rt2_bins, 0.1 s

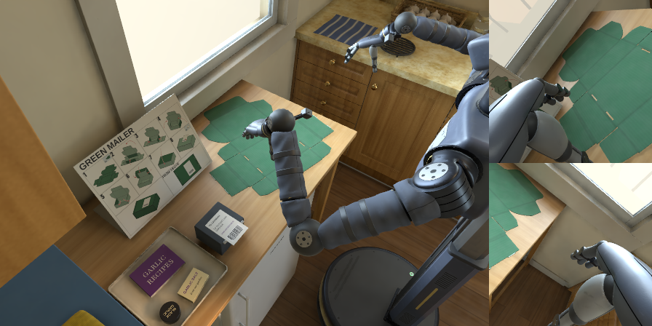R 493 -390 1118, -1 8 -100, 100 4 0, 96, tips 15 -12 123, 21 106 124, 4 106 125, -13 107 122, -28 104 102. L 575 180 1092, 0 0 -100, -90 43 0, 96, tips 15 12 123, 21 -106 124, 4 -106 125, -13 -107 122, -28 -104 102. Base. Camera 145 882 1957, 38 -53 -76, -81 -58 0

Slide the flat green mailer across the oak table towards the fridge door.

0 135 141 121 128 128 135 0 128 128 128 128 128 128 128 128 128 128 128 128 128 128 128 128 128 128 128 128 128 0 128 128 128 128 128 128 128 128 128 128 128 128 128 128 128 128 128 128
